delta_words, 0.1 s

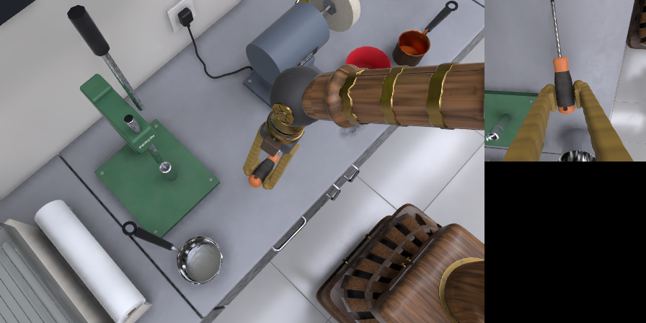R -2 854 278, -20 98 -8, 80 12 -59, 31. Camera 968, -5 94 34, 100 5 0

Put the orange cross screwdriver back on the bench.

R right 11 down 31 away 19 tipaway 3 cw 3 tipright 8 close 31
